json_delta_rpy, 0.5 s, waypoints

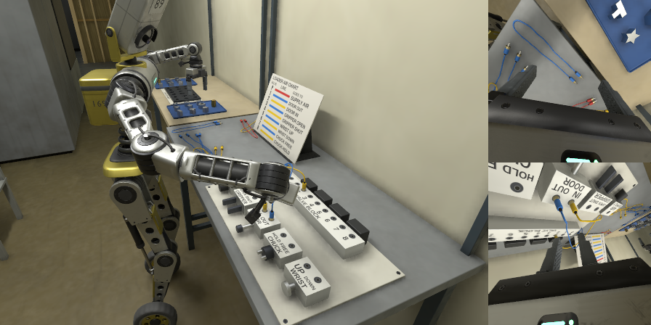R 454 -492 1034, 21 71 -67, -87 46 20, 29. L 260 440 1067, 0 0 -100, 64 77 0, 110. Base. Camera 282 -1121 1491, 12 86 -49, 99 -14 0

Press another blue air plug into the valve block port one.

{"right": {"position": {"x": 8.6, "y": 23.5, "z": 56.6}, "rotation": {"roll": 3.2, "pitch": 13.9, "yaw": -15.9}, "grip": 0.22}, "left": {"position": {"x": 0.0, "y": 0.1, "z": -0.1}}}
